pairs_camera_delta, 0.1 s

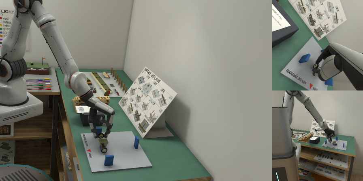R -169 212 1355, -4 100 6, 93 2 36, 12, tips 22 43 176, 22 89 178, 9 64 89, -15 60 80, -31 59 73. Base. Camera 793, 16 -91 -38

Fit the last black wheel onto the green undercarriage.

position x=-2 y=+15 z=+6 rotation rx=-0.1 ry=+0.0 rz=-0.3 grip=-12 thumb thumb_x=+0 thumb_y=+14 thumb_z=-4 index index_x=+3 index_y=-14 index_z=-4 middle middle_x=+0 middle_y=+0 middle_z=+0 ring ring_x=+0 ring_y=+0 ring_z=+0 little little_x=+1 little_y=+0 little_z=+1 | base forward=+0 left=+0 turn_left=+0.0
